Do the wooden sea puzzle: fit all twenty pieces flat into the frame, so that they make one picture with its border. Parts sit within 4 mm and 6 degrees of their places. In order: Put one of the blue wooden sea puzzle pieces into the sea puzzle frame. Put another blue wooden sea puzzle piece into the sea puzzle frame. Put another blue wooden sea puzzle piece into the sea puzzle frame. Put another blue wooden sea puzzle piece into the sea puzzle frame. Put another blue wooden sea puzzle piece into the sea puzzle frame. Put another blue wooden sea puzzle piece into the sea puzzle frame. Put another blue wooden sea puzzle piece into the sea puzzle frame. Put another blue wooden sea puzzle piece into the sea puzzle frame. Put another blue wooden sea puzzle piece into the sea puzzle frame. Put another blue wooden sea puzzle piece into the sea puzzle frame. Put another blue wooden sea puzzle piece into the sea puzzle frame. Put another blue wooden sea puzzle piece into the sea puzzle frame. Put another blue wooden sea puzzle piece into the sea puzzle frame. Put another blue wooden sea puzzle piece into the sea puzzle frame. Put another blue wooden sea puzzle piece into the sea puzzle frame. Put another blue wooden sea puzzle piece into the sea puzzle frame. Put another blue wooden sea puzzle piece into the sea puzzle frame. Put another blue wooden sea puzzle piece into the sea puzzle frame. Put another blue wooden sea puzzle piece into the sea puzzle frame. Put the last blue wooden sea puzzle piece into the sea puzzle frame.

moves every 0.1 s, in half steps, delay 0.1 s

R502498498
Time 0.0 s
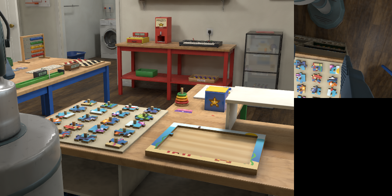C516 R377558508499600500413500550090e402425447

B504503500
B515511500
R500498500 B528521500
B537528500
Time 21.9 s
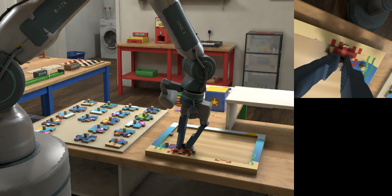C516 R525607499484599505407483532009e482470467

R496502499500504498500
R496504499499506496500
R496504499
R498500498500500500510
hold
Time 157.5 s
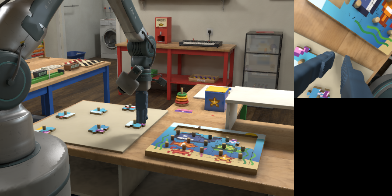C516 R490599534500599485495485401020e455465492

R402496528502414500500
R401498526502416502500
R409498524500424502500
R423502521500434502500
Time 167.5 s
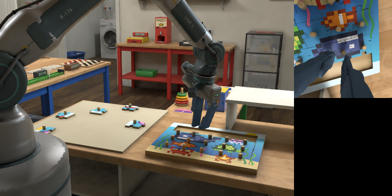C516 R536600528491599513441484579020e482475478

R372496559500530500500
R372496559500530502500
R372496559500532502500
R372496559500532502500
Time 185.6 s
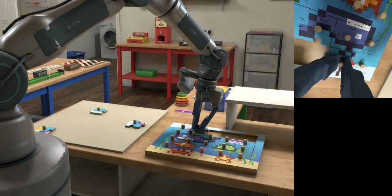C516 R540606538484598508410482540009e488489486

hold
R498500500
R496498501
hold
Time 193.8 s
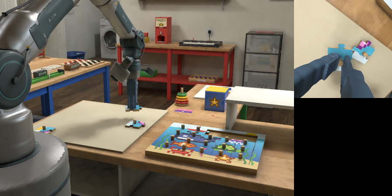C516 R482599575498599486490486402010e451483511

R599498439498584500500
R599496439500584500500
R599498439500584498500
R599498441500584498500
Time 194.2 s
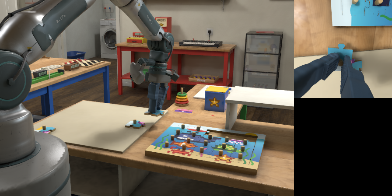C516 R503599562489599488436484425010e465484504

R598498443500584500500
R600496443500584500500
R599498441500584500500
R599498441500584500500
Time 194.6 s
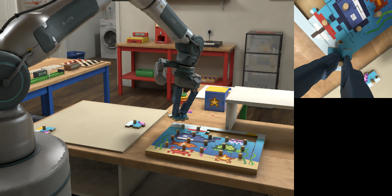C516 R524599551484599496405483475010e477486495

R598498443500584498500
R589498449500576498500
R576504456500566498500
R558512466502550498500
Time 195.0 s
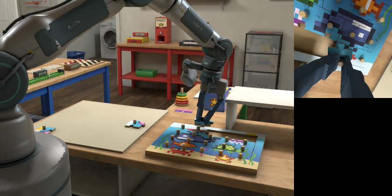C516 R546599538484598506409482538010e488489486

R541518474502536498500
R521522485500520498500
R509522494500510500500
R500512498
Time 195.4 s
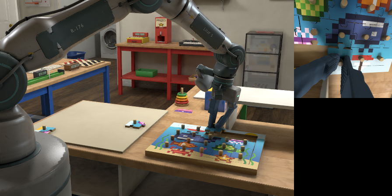C516 R554603533486598510420483557010e493493482

R498504498
hold
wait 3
R494496501
hold
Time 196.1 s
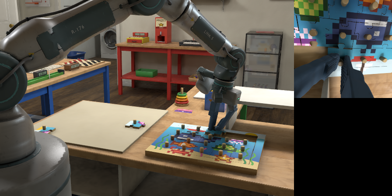C516 R554605533486598511420482558010e493494482

hold
hold
R498498498500496498500
R498500498499494496500
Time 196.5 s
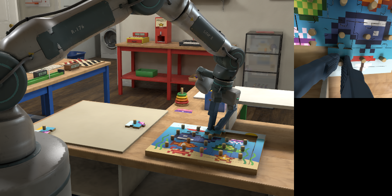C516 R554605533486598511420482558010e493494482

R496502499
hold
R498502498
R498502498
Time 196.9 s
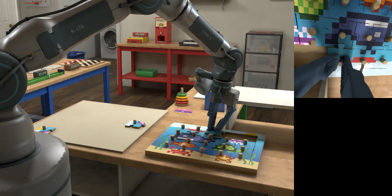C516 R553606533487599510419484556010e493494482

R498502498
hold
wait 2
R496500501
R496504501
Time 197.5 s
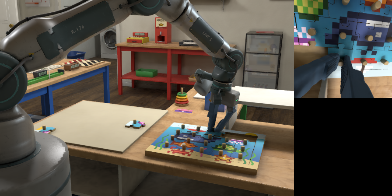C516 R553607533487599510419484556010e493494482

R496504501
R498502498500500500510
hold
hold
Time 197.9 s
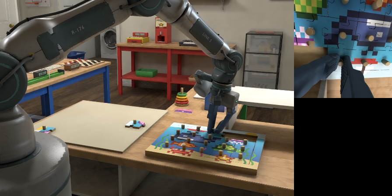C516 R553608534487599510419484556010e493495483

hold
R498494500
R496478501
R492460502500498500500
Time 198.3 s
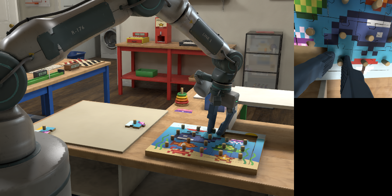C516 R553608534487599510419484556020e493495483

R479456505500486500500
R459468509500474500500
R431480520500456500500
R406488529500438498500
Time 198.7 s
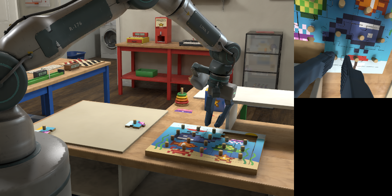C516 R549601535486599509414484548020e490490483

R387492536500426498500
R375494536498418500500
R371496537498416500500
R371496539500414500500
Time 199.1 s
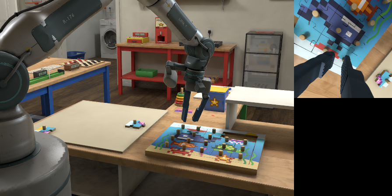C516 R531600541485599502402485509020e479482489

R373496539500414500500
R375496538500416502500
R385500536498424502500
R400500531500434500500
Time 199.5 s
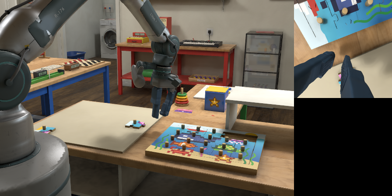C516 R502600550488599492418486444020e465476496

R423506523500450500500
R444510515500464502500
R469514507500480502500
R486512503
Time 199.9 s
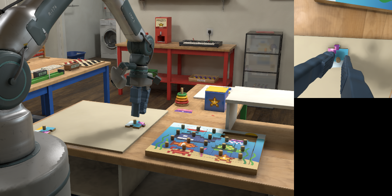C516 R486601556492599488446486417020e455474502

R496506501
R500500500500500500500
R500498498
hold
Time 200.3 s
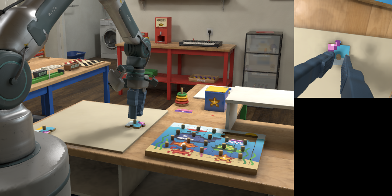C516 R484603556492599488449486415020e455475503

hold
hold
hold
R502498498
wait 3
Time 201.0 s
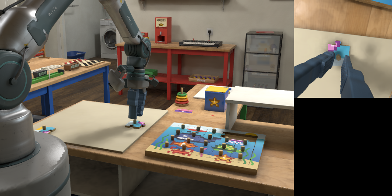C516 R484603556492599488449486415020e455475503

R500510498
R500524498
R500526498
R500518500
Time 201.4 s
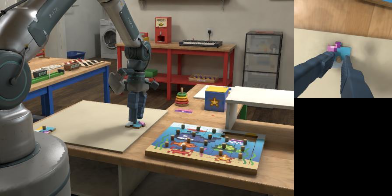C516 R484607556492599488449486415020e456477504

R500510498
R500506498500500500480
hold
hold
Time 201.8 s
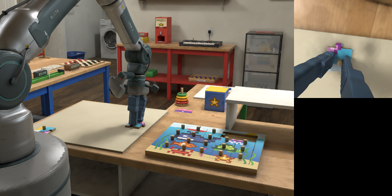C516 R485609556492599488449486415020e456478505

hold
hold
R498496498
R498492498
R500478498
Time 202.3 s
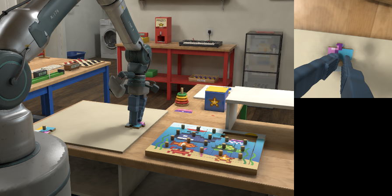C516 R485609556492599488449485415010e457479505

R505466497502502500500
R519458492500510500500
R536460486500522502500
R561468478500536502500
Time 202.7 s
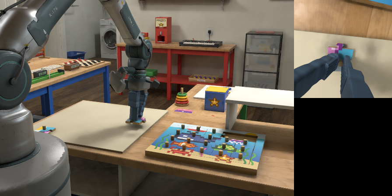C516 R485604556492599489448486416010e456475502

R583478467498548500500
R606488462498560500500
R619496457500566500500
R625498454500570500500
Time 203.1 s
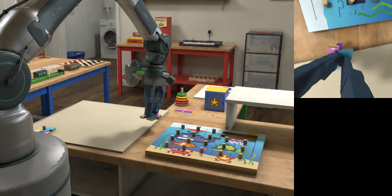C516 R502599550488599491423485438010e465476497

R625498455500572500500
R625498455500572498500
R625498455500572498500
R623498456500570498500
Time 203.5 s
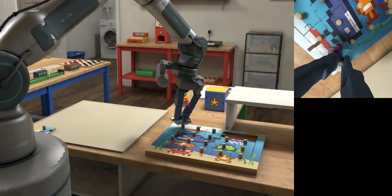C516 R528599541483599498403483484010e480483489

R622498458500570500500
R613500462500564500500
R597504466502556498500
R572512474502542498500
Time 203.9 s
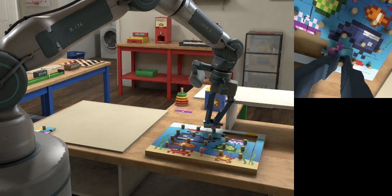C516 R554599532483598506407482532010e493493482

R551518482500530498500
R528524490500518498500
R511522495
R500512498
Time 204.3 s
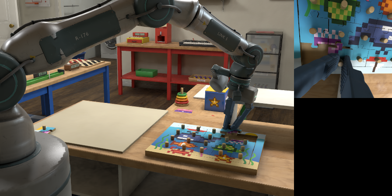C516 R566603528485598510417482554010e499502479

hold
hold
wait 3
R496496499
hold
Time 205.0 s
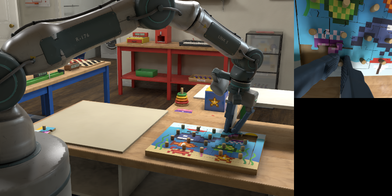C516 R566605528486599510418483554010e499503479

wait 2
R494498501
R494500501500498500500
R494502499
R498502498
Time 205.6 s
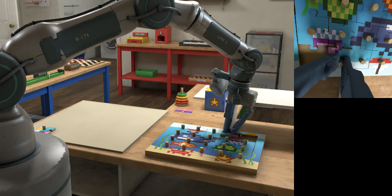C516 R566605528486599510417483554010e499503479

R498502498
R498502498
hold
hold
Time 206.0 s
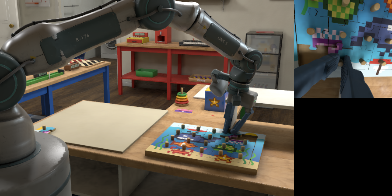C516 R566606528486598510417483553010e499503479

R498500498
R498496498
hold
R500498498
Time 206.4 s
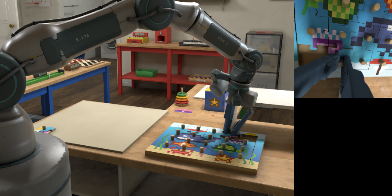C516 R566606528486598510417483553010e499503479

R498500498
R496500499
hold
hold
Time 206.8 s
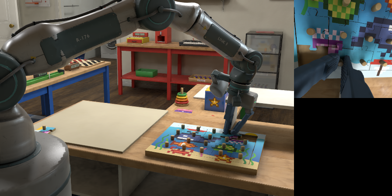C516 R566606528486598510417483553010e499503479

hold
R496502499
R496506501500498500500
hold
R498500498500500500510
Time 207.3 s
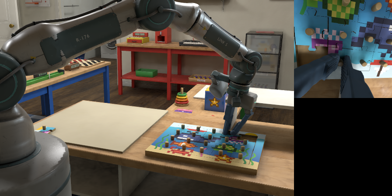C516 R566607528486598510417483553010e499504479

hold
hold
hold
R496494501
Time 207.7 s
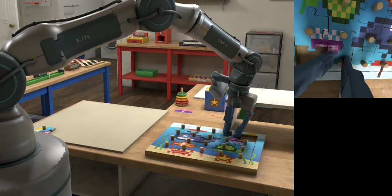C516 R566608528485598510417483553020e500504479

R496478501
R492460500500498500500
R477458499500492500500
R455468500500486500500
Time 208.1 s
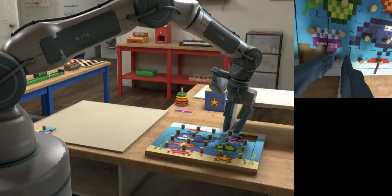C516 R565603528485598510416483552020e499502479

R425478504500478500500
R399486506500468500500
R375492508500462500500
R364494508500458500500
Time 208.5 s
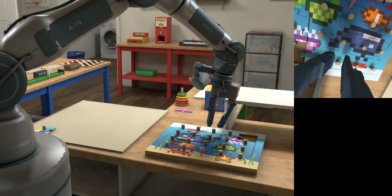C516 R549600529484599507408483536020e491489480

R359494509500456500500
R358496507498456500500
R360496507498456500500
R360496507500456500500
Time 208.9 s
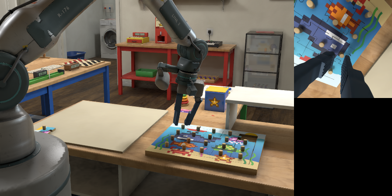C516 R520600531484599502401484507020e477475483

R361496509500456502500
R359498509498456502500
R361498509498456502500
R359496509500456500500
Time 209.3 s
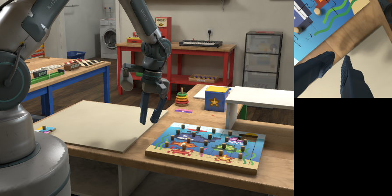C516 R492600533485599496404484476020e463466487

R360496507500456500500
R360496507500456502500
R361498509500456502500
R361498511500456502500
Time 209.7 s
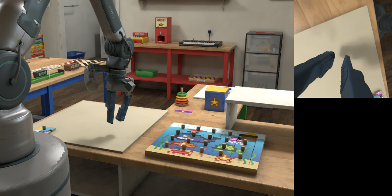C516 R463599535487599492417485447020e447460490

R361498509500456502500
R363498510500456502500
R362496508500456502500
R363498510500458502500
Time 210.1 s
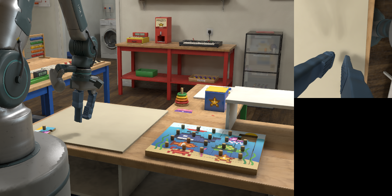C516 R435600538491599488437486423020e431457493

R375500508500462502500
R391502508501466504500
R417506506501474504500
R442512505500482502500
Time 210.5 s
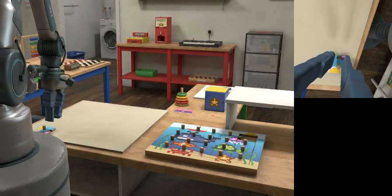C516 R410600540495599487460486409020e416457495

R468514503500490502500
R486514501
hold
R500502498500500502500
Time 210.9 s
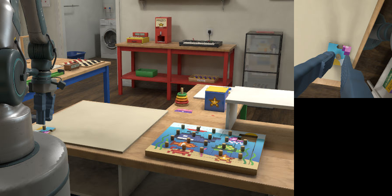C516 R404603540495599486466485407020e411459498

hold
hold
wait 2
R503496497
hold
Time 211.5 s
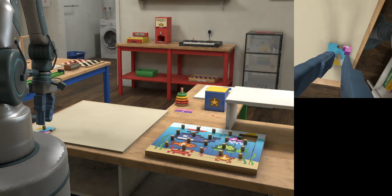C516 R404603540494599486466485407020e411460498

R503498497
hold
hold
hold
R502510498
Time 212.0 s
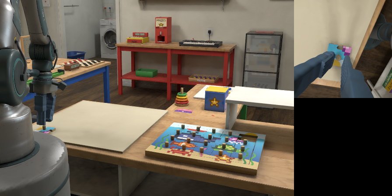C516 R405603540494599486466485407020e412460498

R502522498
R502526500
R500518500
R500510498
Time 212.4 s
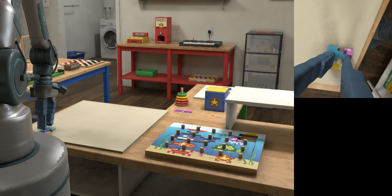C516 R405608540494599486466485407020e412462501

R502506498502500500480
R502502498
hold
hold
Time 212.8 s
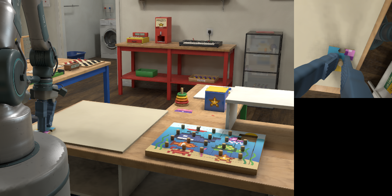C516 R405609541495599487466486407011e412463502

hold
R502496498
R502490498
R502478498
R505464497
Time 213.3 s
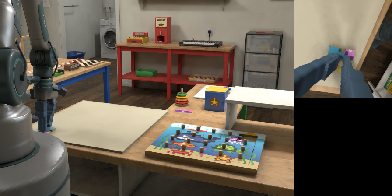C516 R405609541495599487466486407010e412463502

R521458495500506500500
R539458493498512500500
R568468491498518500500
R592478490500524498500
